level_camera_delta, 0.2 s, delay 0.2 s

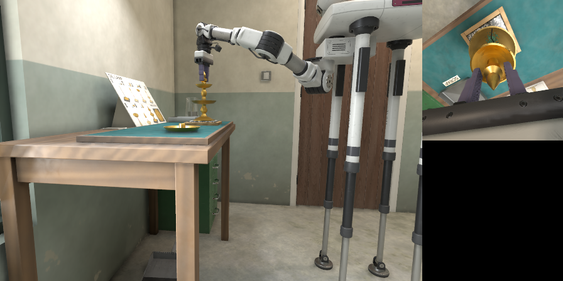R -35 -148 1225, -1 100 0, -43 -1 -90, 39. Base. Camera 894, 0 12 99, 100 0 0

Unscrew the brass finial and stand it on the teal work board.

R500500500500506500481
